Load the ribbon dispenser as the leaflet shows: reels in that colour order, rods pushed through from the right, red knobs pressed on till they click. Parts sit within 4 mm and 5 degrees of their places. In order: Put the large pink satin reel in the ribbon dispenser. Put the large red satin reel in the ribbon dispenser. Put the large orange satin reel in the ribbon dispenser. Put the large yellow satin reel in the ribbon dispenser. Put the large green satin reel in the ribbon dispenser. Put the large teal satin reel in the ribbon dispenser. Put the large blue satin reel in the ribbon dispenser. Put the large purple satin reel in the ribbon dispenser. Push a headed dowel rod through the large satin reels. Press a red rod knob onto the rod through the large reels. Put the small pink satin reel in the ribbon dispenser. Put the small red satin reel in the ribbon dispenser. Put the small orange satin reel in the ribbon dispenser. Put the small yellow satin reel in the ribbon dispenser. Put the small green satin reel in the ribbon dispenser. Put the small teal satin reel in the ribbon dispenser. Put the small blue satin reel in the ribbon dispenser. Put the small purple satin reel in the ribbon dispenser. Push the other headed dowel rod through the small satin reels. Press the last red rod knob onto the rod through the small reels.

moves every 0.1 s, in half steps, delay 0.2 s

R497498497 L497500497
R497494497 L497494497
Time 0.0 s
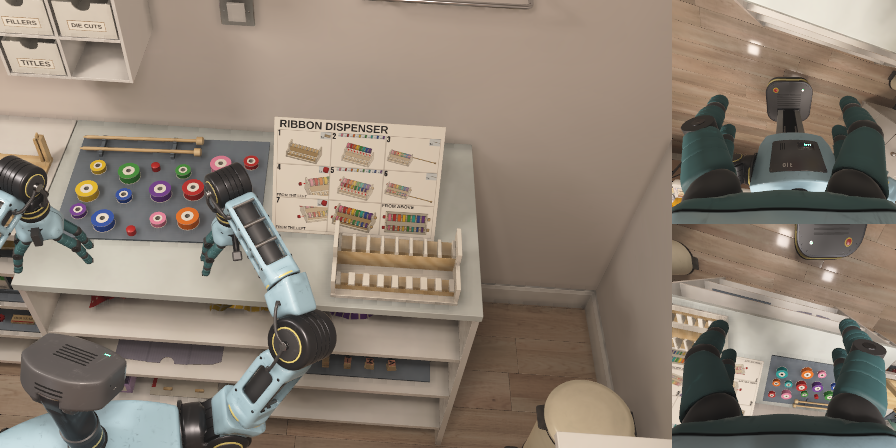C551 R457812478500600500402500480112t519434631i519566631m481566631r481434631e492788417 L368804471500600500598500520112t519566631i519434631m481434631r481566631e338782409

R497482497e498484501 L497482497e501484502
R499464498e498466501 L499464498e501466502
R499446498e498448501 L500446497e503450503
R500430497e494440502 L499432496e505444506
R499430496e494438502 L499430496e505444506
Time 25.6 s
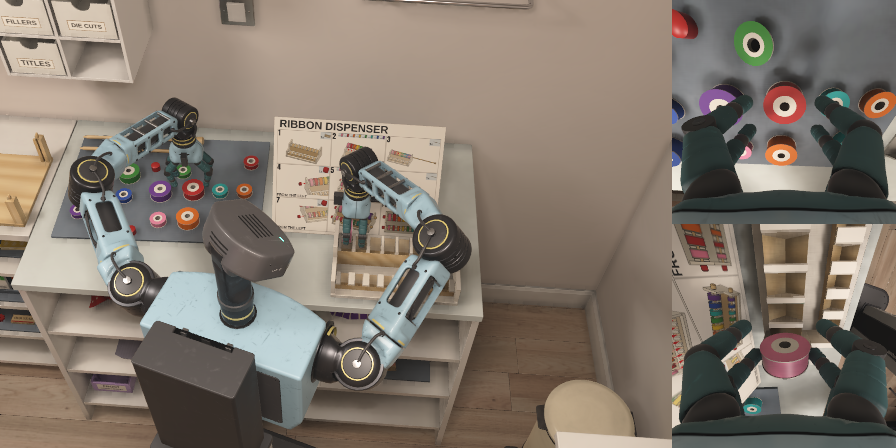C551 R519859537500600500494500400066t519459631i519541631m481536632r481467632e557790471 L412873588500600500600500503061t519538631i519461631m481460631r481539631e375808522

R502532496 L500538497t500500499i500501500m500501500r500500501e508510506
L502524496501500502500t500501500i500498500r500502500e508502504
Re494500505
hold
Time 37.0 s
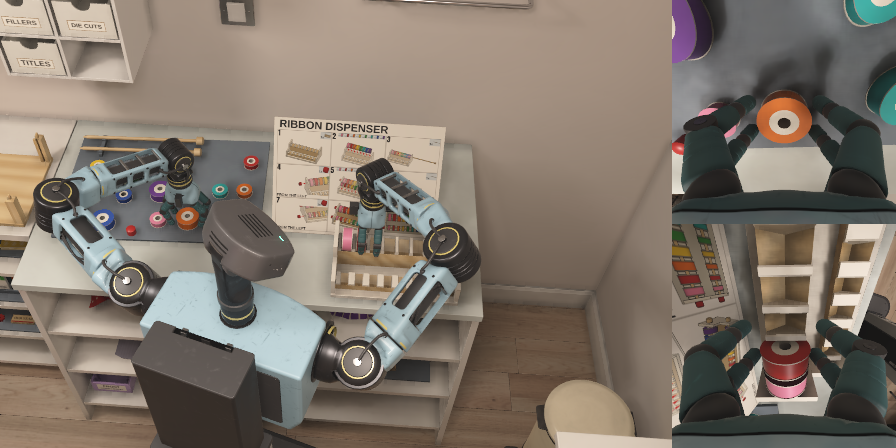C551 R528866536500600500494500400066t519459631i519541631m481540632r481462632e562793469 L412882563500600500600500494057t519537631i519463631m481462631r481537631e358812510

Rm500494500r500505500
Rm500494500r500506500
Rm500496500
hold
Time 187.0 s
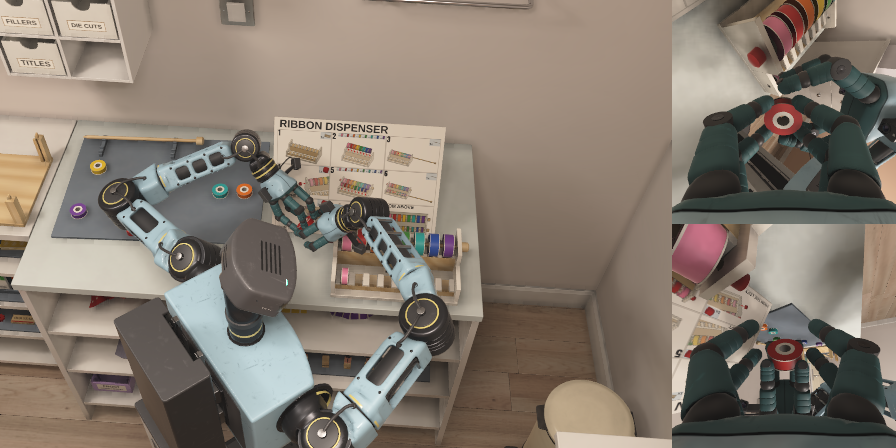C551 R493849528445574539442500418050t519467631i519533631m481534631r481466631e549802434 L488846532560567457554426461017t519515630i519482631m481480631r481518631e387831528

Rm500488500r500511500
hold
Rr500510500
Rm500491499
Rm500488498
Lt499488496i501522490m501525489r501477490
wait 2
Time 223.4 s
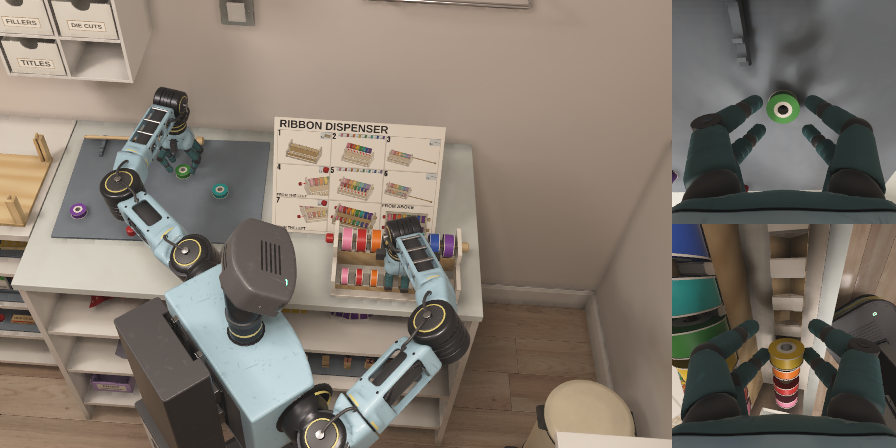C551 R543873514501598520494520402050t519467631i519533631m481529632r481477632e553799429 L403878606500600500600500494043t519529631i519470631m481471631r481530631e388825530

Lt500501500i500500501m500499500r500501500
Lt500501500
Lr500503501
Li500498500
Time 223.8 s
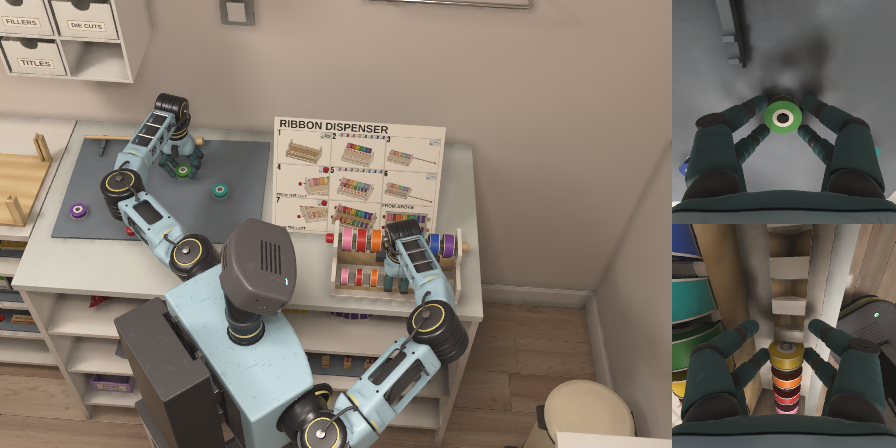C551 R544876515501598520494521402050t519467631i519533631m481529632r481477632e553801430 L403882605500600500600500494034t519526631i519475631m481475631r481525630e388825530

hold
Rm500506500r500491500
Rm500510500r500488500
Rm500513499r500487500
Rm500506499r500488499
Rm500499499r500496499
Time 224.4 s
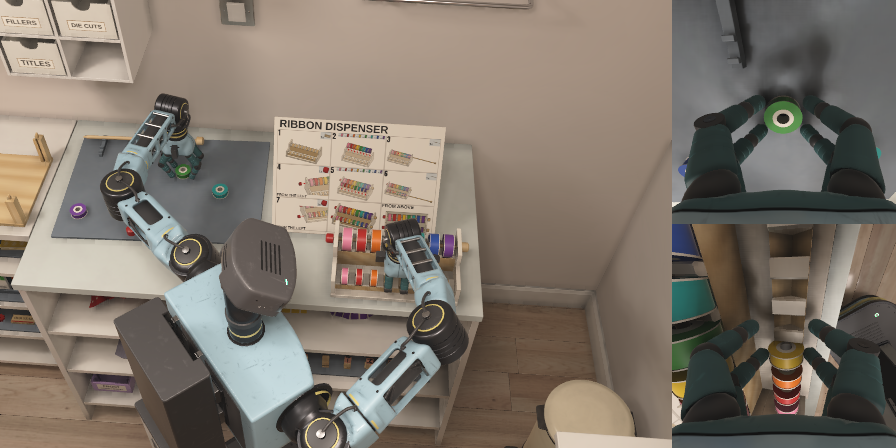C551 R544876515501598521494521402050t519467631i519533631m481533632r481472632e553801430 L403883605500600500600500494038t519527631i519473631m481473631r481527631e388825530

Rm500495500r500501500
hold
Rm500497500
hold
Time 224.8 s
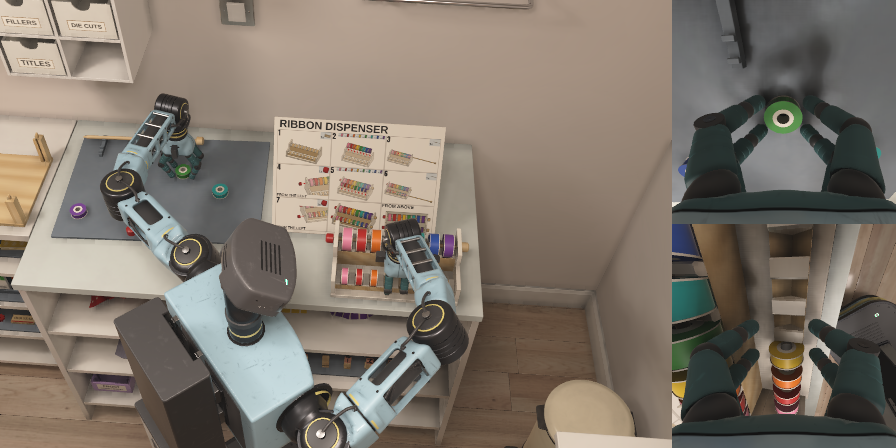C551 R544876515501598521494521402050t519467631i519533631m481537631r481463631e553801430 L403883605500600500600500494038t519527631i519473631m481473631r481527631e388825530

hold
Lt500488500i500512500m500511500r500488500
hold
Lt500489500i500512500m500512500r500488500
Lt500498499i500505498m500505499r500495498
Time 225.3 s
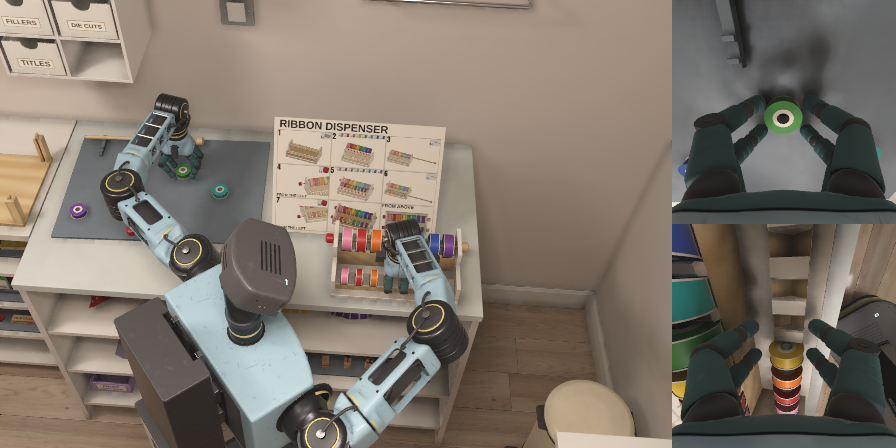C551 R544876515501598521494521402050t519467631i519533631m481534632r481465631e553801430 L403883605500600500600500494034t519525631i519474631m481474631r481526631e388825530

Lt500493496i500513494m500513494r500487494
Lt500487494i500521490m500521490r500479490
R499494496 L500492497i500521490m500521490r500478490
R499482493 L500480497i500520492m500520492
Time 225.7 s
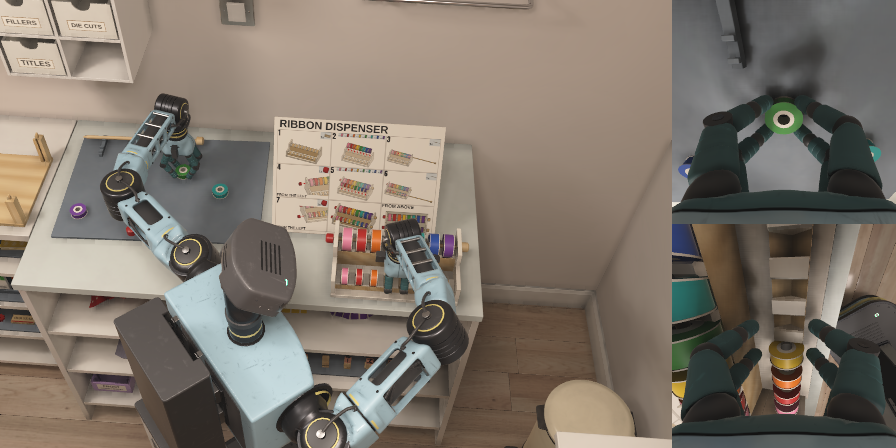C551 R544876515501598521494521402050t519467631i519533631m481534632r481465631e553801430 L403883605500600500600500494020t519518630i519482631m481481631r481519631e388825530

R495462491500502503500 L505464493499502498500t499488495m500519492e503504500
R485442491501504507500 L513448484499504496500
R468432495503510516500 L530440468497508490500
R443434506502514524500 L549440447493512482500
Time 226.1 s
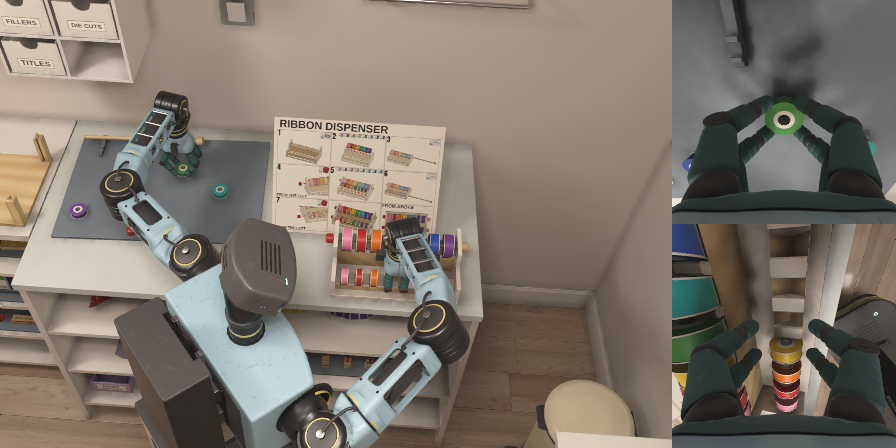C551 R543873514501598520494520402050t519467631i519533631m481534632r481465631e553800429 L403880605500600500600500494019t519517630i519482630m481482630r481518631e388825530

R419444514504520533500 L567444427491516476500
R400454522503522539500 L581450413489518470500e476522471
R388462527504524543500 L589454404486522467500
R382464529503526544500 L594456400485522466500
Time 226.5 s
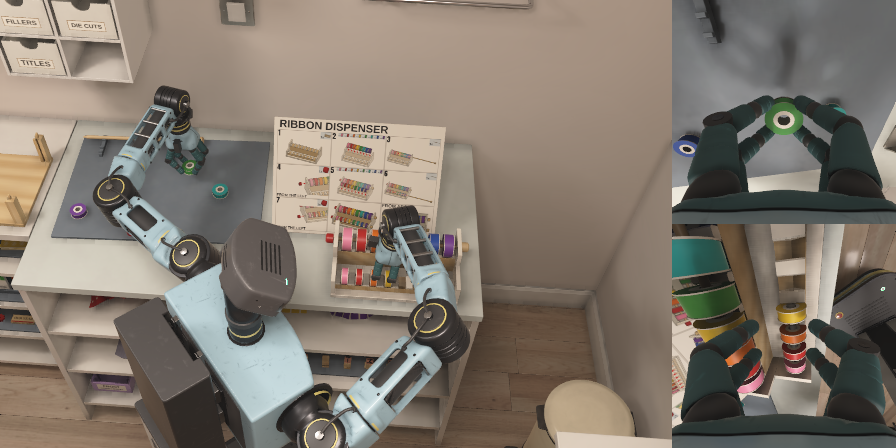C551 R534863515490597522483520404050t519467631i519533631m481534632r481465631e553797428 L411871597509600497599491487018t519517630i519482630m481482630r481518631e385827527

R380464530504526546500 L594456397484524464500e480510472
R379466529504526546500 L596456396484524464500e479502471
R378468527504526546500 L596458396485522463500e480498472
R378468527504526546500 L596458396485522463500
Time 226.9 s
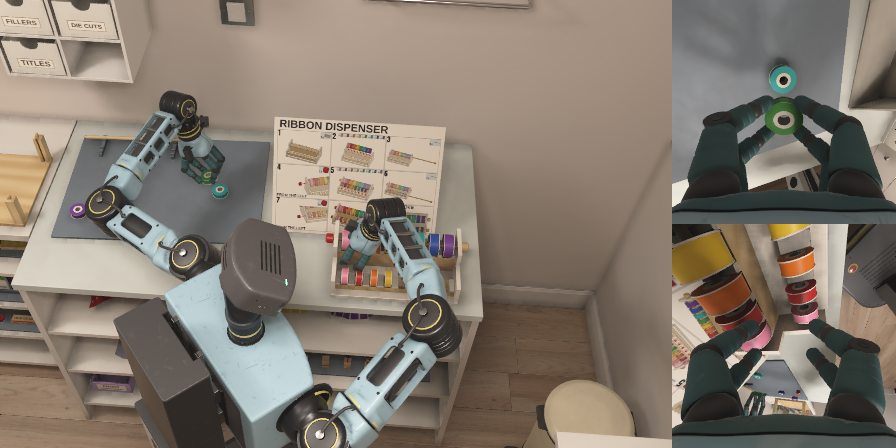C551 R518858520474593526468517407050t519467631i519533631m481534632r481465631e551798431 L424865585523597490594475478018t519517630i519482630m481482630r481518631e382830522

R381468528504524543500 L596458396484522464500
R385470527504524543500 L597456398484524464500
R401474524505522537500 L597458398484524464500
R421480518504518530500 L597458398485524463500e499514496
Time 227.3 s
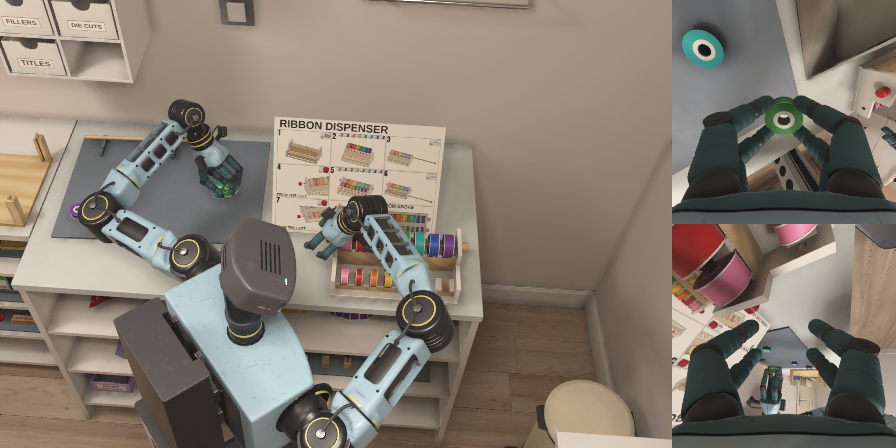C551 R497853525455583533451508413050t519467631i519533631m481534632r481465631e548800435 L442858567540589479584455469018t519517630i519482630m481482630r481518631e379830518

R446486510504512520500 L597458398485524463500e502516499
L597458398485522463500e504516502
L594462403486520467500e509514508
L590468411487516472500
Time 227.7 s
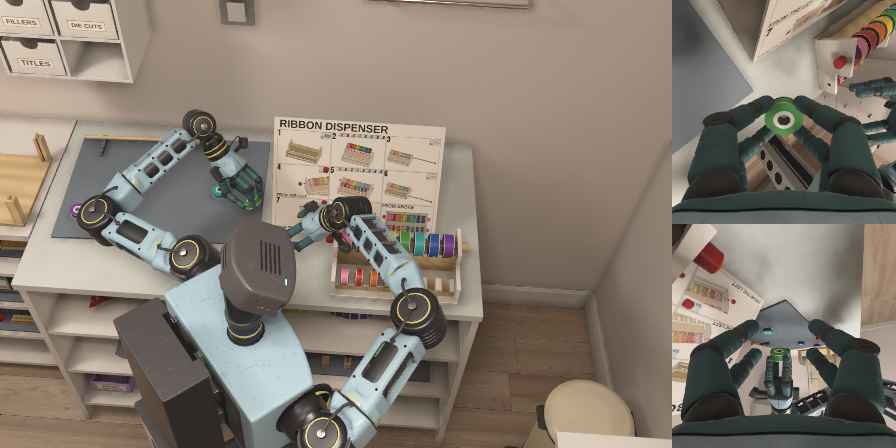C551 R484850528446575538442501418050t519467631i519533631m481534632r481465631e545802437 L457851552552579467569439462018t519517630i519482630m481482630r481518631e378832517

R499498498 L583476422491512479500
L575484434493508485500
L559490446
L544494462
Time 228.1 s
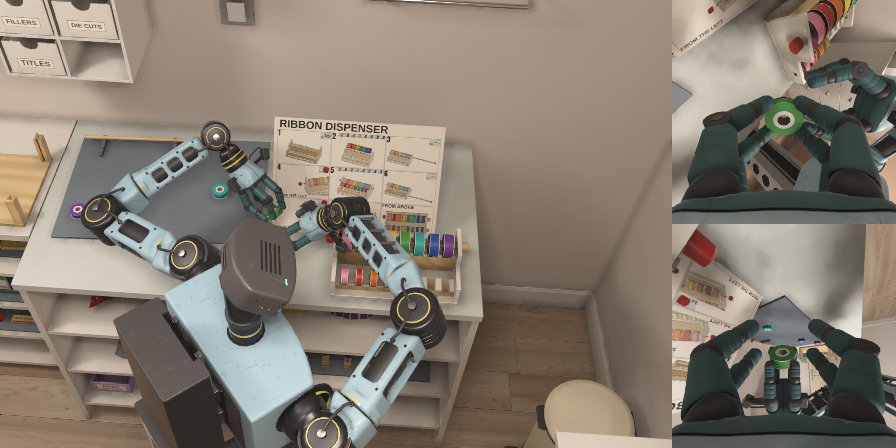C551 R484849529446574539442500419050t519467631i519533631m481534632r481465631e545802437 L471846538559569459557428461018t519517630i519482630m481482630r481518631e380833518

L528498474
L516500485
hold
L503498495
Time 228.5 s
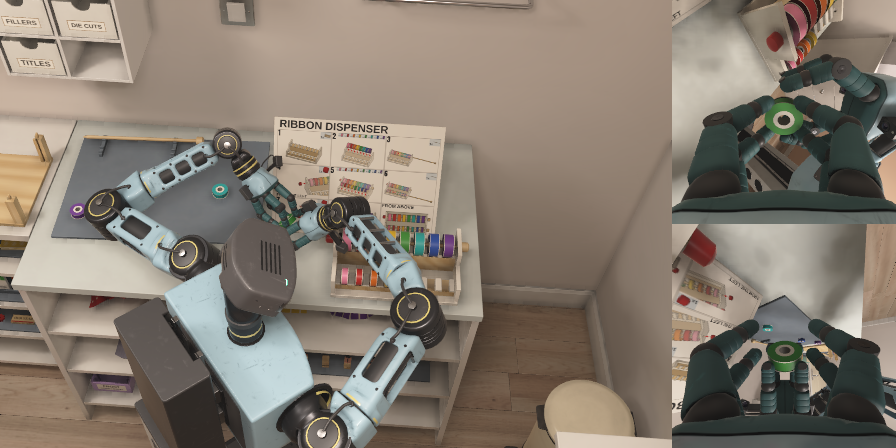C551 R484849529446574539442500419050t519467631i519533631m481534632r481465631e545802437 L478846533560567457555426461018t519517630i519482630m481482630r481518631e381831521

hold
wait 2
Rm500488500r500512500
hold
hold
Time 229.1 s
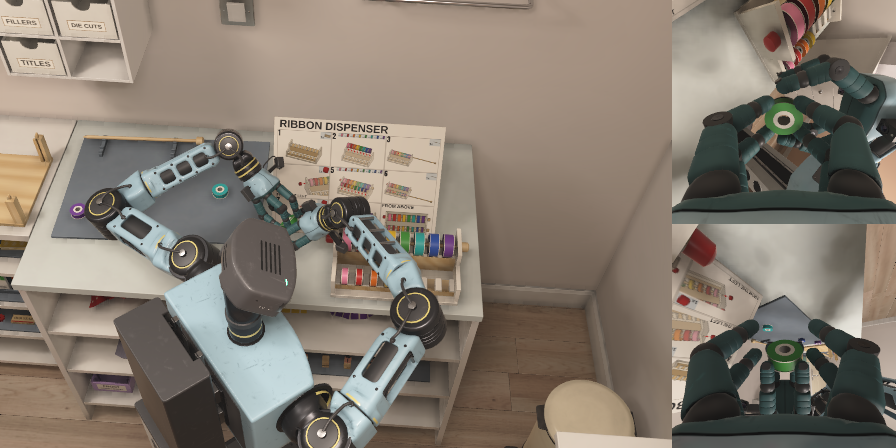C551 R484849529446574539442500419050t519467631i519533631m481534632r481466631e545802437 L479846532560567457554426461018t519517630i519482630m481482630r481518631e381831521

Rm500492499
Rm500489497r500508498
Rr500512497
Rm500489498r500515496
Rr500516496
hold
Rr500516496
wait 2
Lt500494498i500510496m500510496r500489496
Lt501500500i500501500m500501500r500501500
Lt500502500i500498500m500498500r500502500
Lt500504500i500496500m500496500r500504500
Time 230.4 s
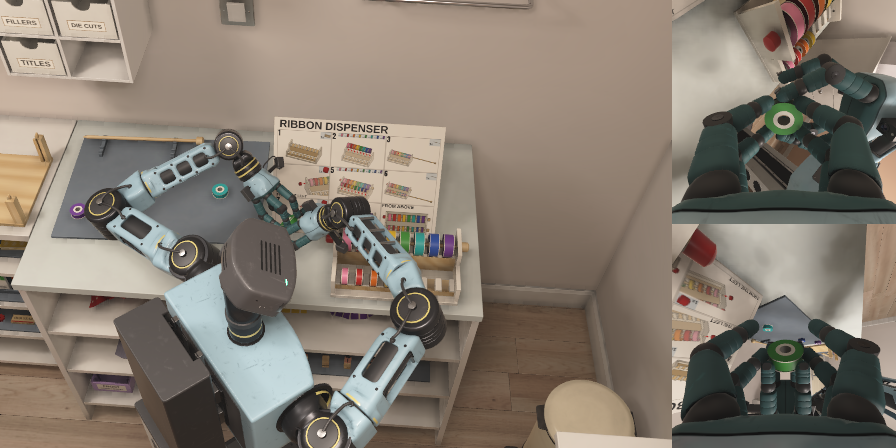C551 R484849529446574539442500419050t519467631i519533631m481528632r481475632e545802437 L479846532560567457554426461020t519518630i519481630m481481630r481519631e381831521

Lt499507500i500493500m500493500r500507500
Lt499508501i500492500m500492500r500508500
Lt499508501i500495500
Lt500503500m500498500r500502500
L497496500t500501500
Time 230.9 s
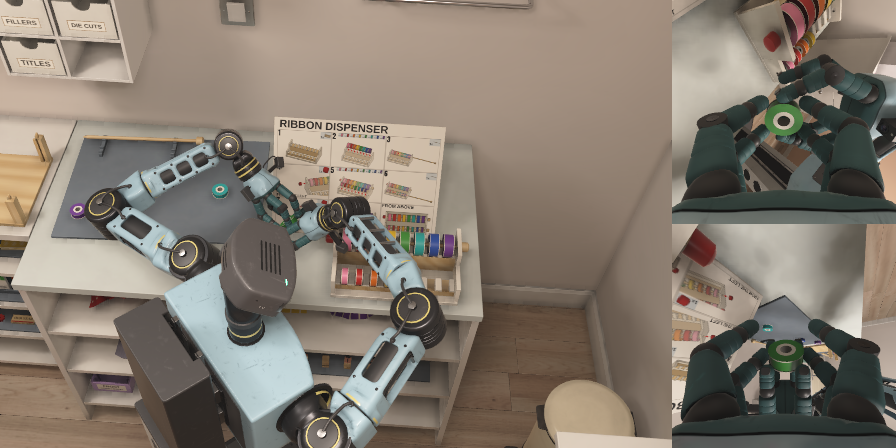C551 R483849529445574539442500419050t519467631i519533631m481529632r481476632e545802437 L479846532560567457554426461033t519524630i519475631m481475630r481525631e381831521

L490488503t500499500
R503500495499498498500 L477478513
R512500493499498496500 L463468525501498502500e502506499
R534502488500494490500 L452470539504496507500e499504498
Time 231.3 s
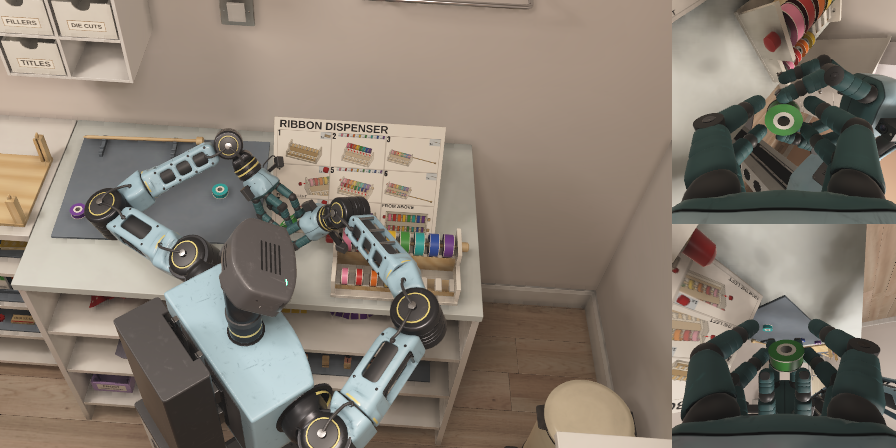C551 R484849529446574539442500419050t519467631i519533631m481529633r481476632e545802437 L478845533560567457554426461038t519528631i519473631m481472630r481527631e381831521

R562502481499488480500 L442482552505490516500e500502500
R592504474499482470500 L437500565509484524500e501498502
R616506468497478461500 L431522574511480532500
R630508463496474457500 L428536579513476538500
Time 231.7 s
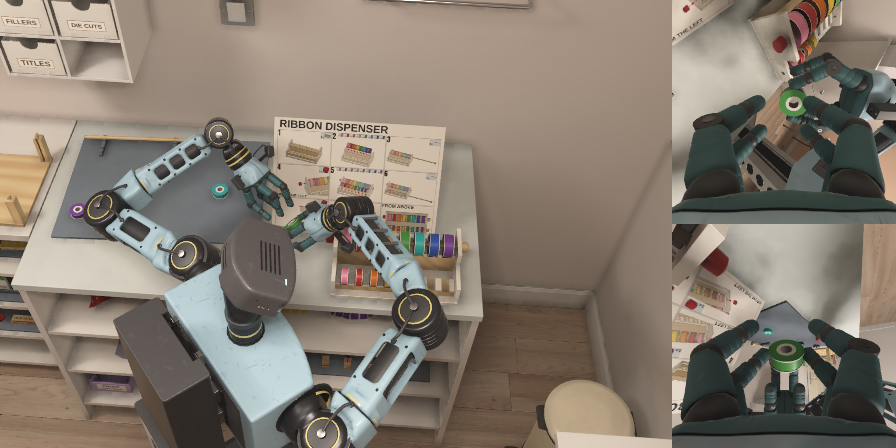C551 R486850528447576538443502418050t519467631i519533631m481529633r481476632e546801436 L473841537560568458556427461038t518527631i519473631m481472631r481527631e381832520

R638510460496474454500 L428546582514474540500
R641510460496472454500 L427548585516474541500
R642510459495472453500e514478476 L427550585516474541500
R642510459495472453500e513478474 L429550587515474544500
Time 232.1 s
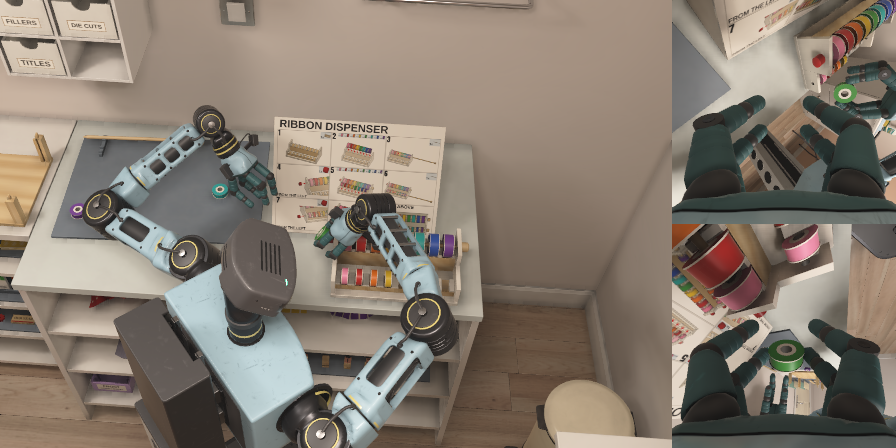C551 R507851523461587531457512411050t519467631i519533631m481529633r481476632e550799432 L461846551551581469573441465038t518527631i519473631m481473631r481527631e381831520

R642510459495472453500 L429552587517472543500
R641512460496474454500 L429552587517472543500
R635516460496474454500 L427552585517472543500e512486518
R616528465496478460500 L427550585517474543500e514486520
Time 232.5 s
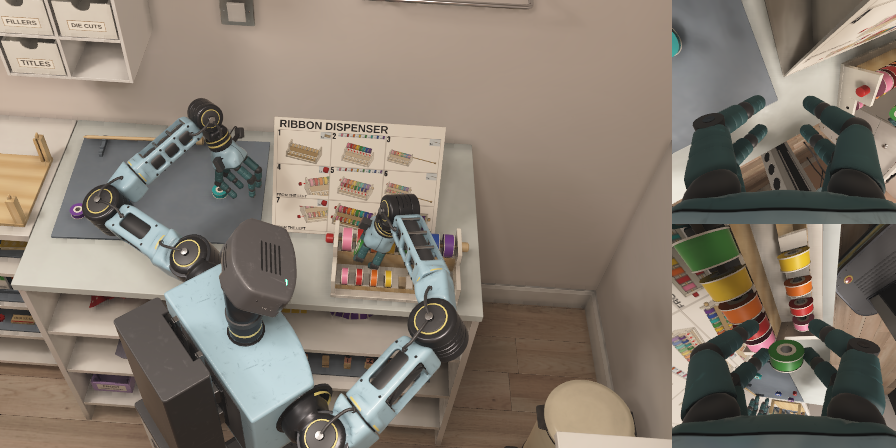C551 R529853517479595524474519405050t519467631i519533631m481529633r481476632e553796427 L450854565535592482588461473038t518527631i519473631m481473631r481527631e381828521

R591544475498484468500 L429552584516474541500e519490523
R558560486498488478500 L435552579516476539500
R533568496 L445552565514480533500
R516564500 L460546548510484525500
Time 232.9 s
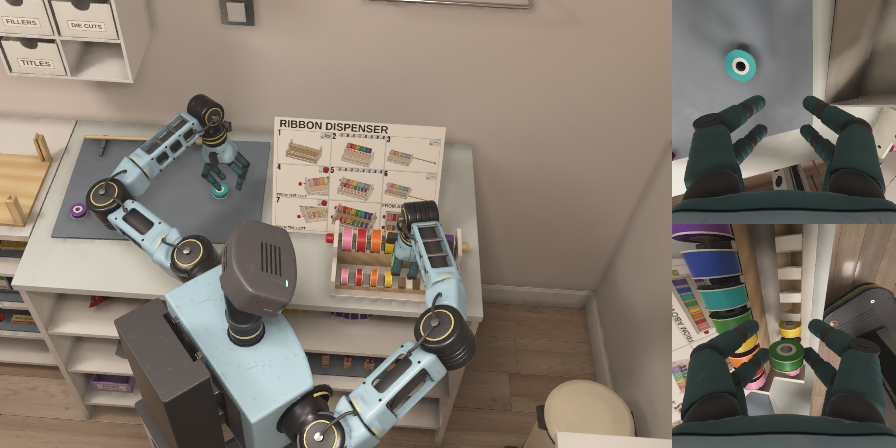C551 R548857512496598521490521403050t519467631i519533631m481529633r481476632e556796424 L438862578516598492597483484038t518527631i519473631m481473631r481527631e383826524

R505550503 L474536529508490516500
R501532502 L486524514
L493514504
hold
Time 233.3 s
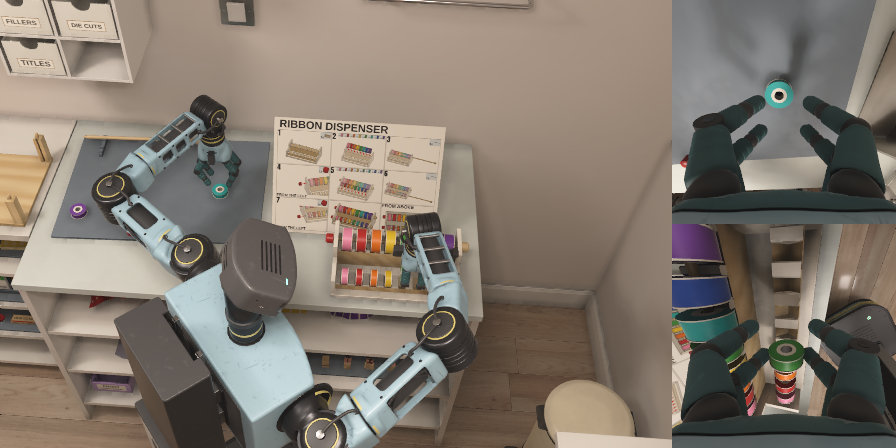C551 R553867512501598520494520402050t519467631i519533631m481529633r481476632e557799425 L431870588502600498600498493038t518527631i519473631m481473631r481527631e385824527

R499502498 L499502498
hold
hold
hold
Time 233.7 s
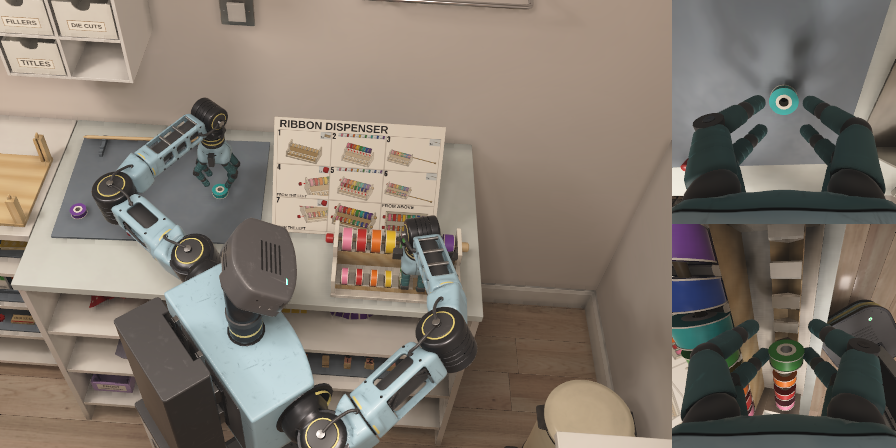C551 R553869512501598521494521402050t519467631i519533631m481529633r481476632e557800425 L430872588500600500600500494038t518527631i519473631m481473631r481527631e385824527

R500504500 L500512497
R503512503 L500526497
R502524506 L500540497
R502534509 L500546497
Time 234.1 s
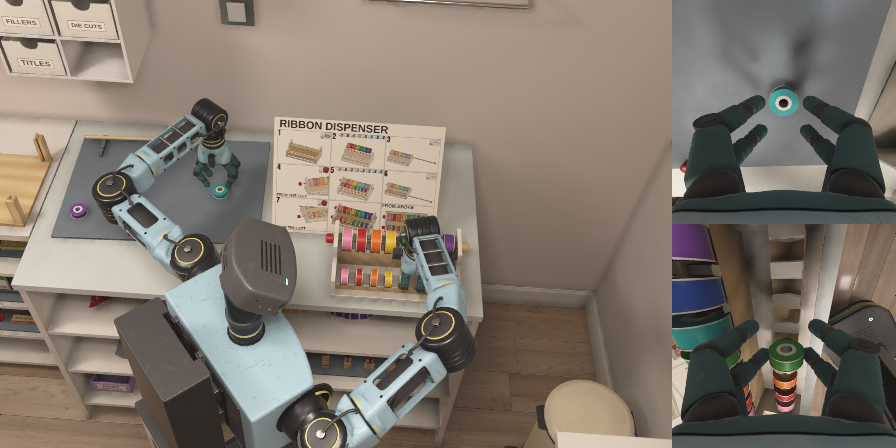C551 R553870512501598521494521402050t519467631i519533631m481529633r481476632e557800426 L430873588500600500600500494038t518527631i519473631m481473631r481527631e385824527

R501532507 L500544497
R501526504 L499538498
L499524498
hold
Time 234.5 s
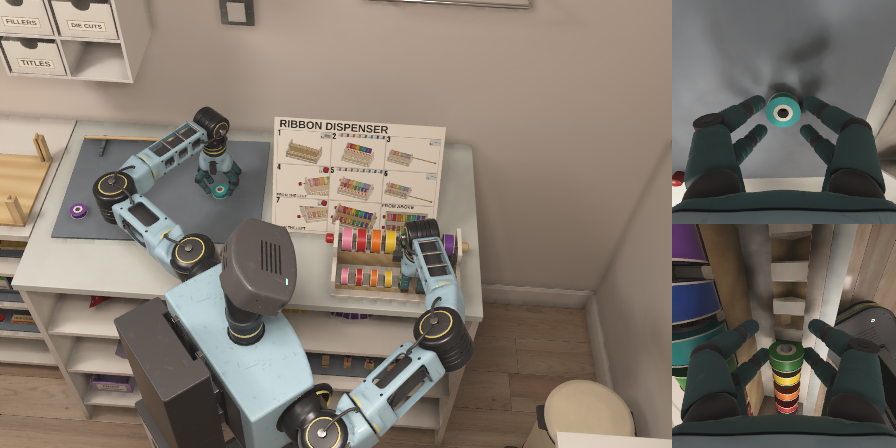C551 R553875514501598520494520402050t519467631i519533631m481529633r481476632e556803427 L430880589500600500600500494038t518527631i519473631m481473631r481527631e385824527

R500502497
hold
hold
hold
Rm500506500r500491500
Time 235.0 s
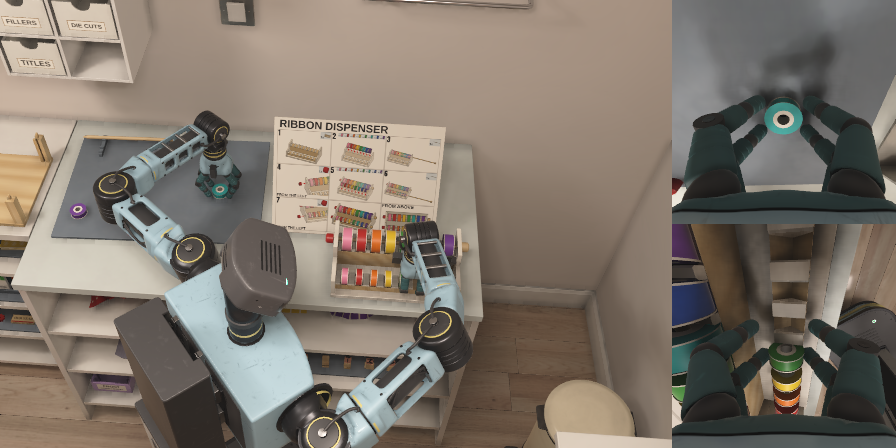C551 R553876514501598521494521402050t519467631i519533631m481529633r481476632e556804428 L430883589500600500600500494038t518527631i519473631m481473631r481527631e385824527

Rm500510500r500488500
Rm500513499r500487500
Rm500507499r500489499
Rm500499499r500497499
Rm500495499r500501499
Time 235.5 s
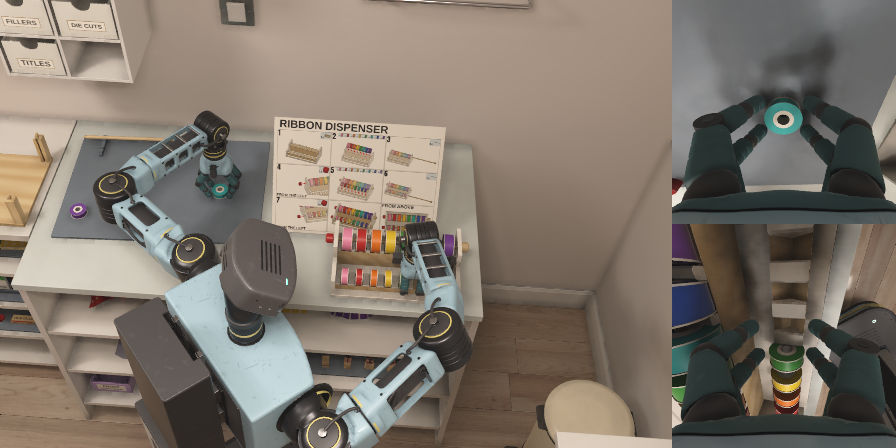C551 R553876514501598521494521402050t519467631i519533631m481534633r481469632e556804428 L430883589500600500600500494038t518527631i519473631m481473631r481527631e385824527

Rr500503500
hold
hold
Lt500495500i500505500m500505500r500495500
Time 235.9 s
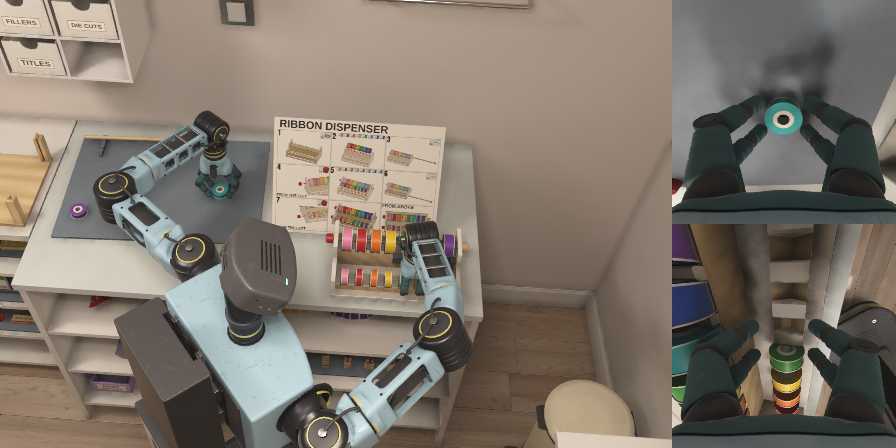C551 R553876514501598521494521402050t519467631i519533631m481536631r481464631e556804428 L430883589500600500600500494038t518527631i519473631m481473631r481527631e385824527

Lt500489500i500511500m500511500r500488500
Lt500489500i500511500
Lt500493500i500507500r500493500
Lt500498499i500505498m500505498r500495498
Lt500493496i500514494m500513494r500487494
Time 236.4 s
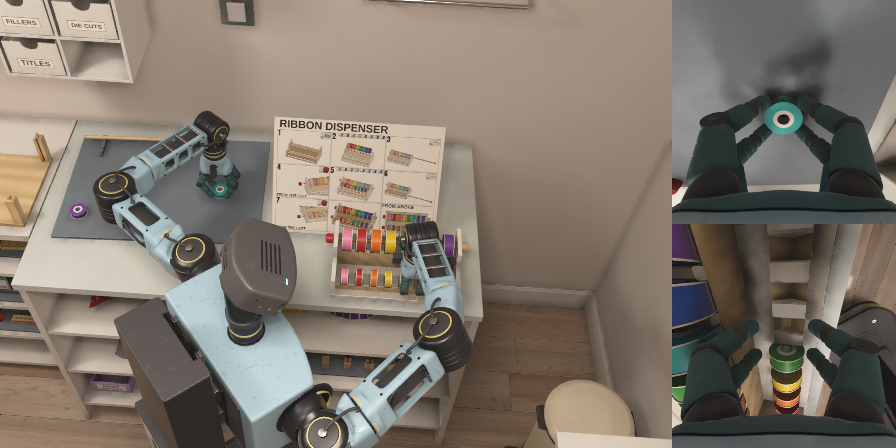C551 R553876514501598521494521402050t519467631i519533631m481535631r481466631e556804428 L430883589500600500600500494023t518519631i519480631m481479631r481520631e385824527

Lt500488494i500521490m500521491r500479490
Li500520492
R499496496 L500496497m500519493
R498486494 L500486497r500481492
R496472493 L501472494
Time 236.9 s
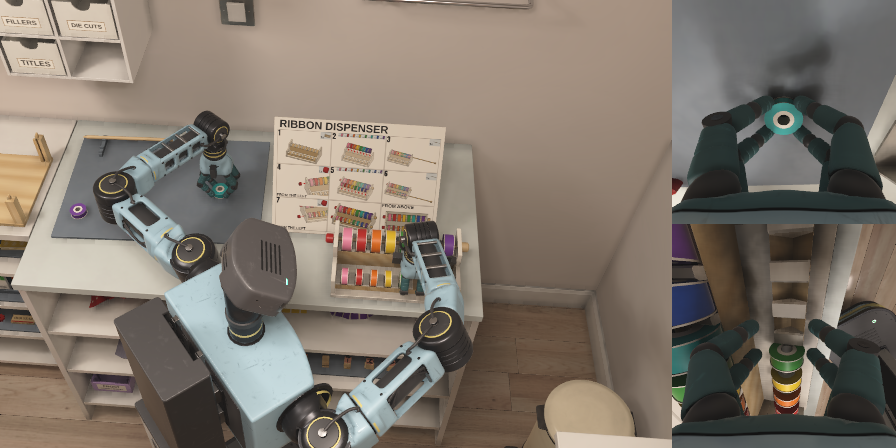C551 R553876514501598521494521402050t519467631i519533631m481535631r481466631e556804428 L430883589500600500600500494019t519517630i519482630m481481630r481518630e385824527

R491452492501504504500 L510454487499502496500
R479436494502508512500 L521438475497506490500e497506497
R456432500502512522500 L540432454492514481500e492510491
R432438509503518529500 L558434435490520472500e489512486
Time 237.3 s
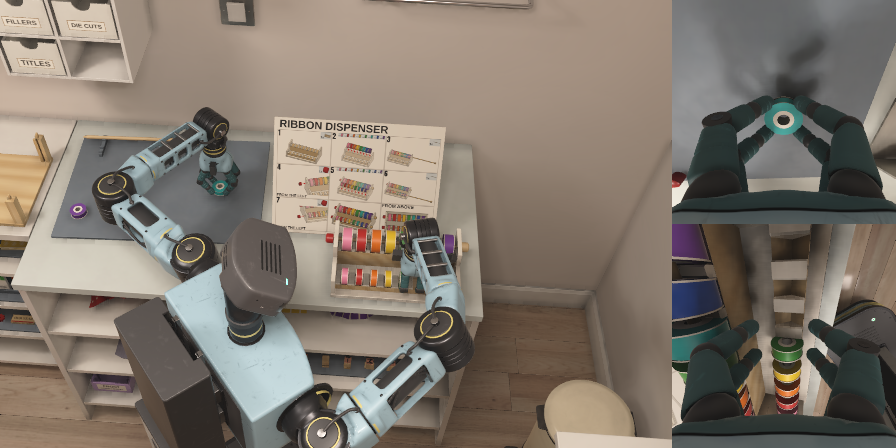C551 R552872513500598521493521402050t519467631i519533631m481535631r481466631e556803427 L431878588501600500600499493019t519517629i519482630m481481630r481518630e385824526

R409448518502520537500 L572440421487524465500e487512484
R394458525502524540500 L583444412486526460500e490516485
R386462528503524544500 L585446408484528459500
R382466529503526544500 L588446405483528457500
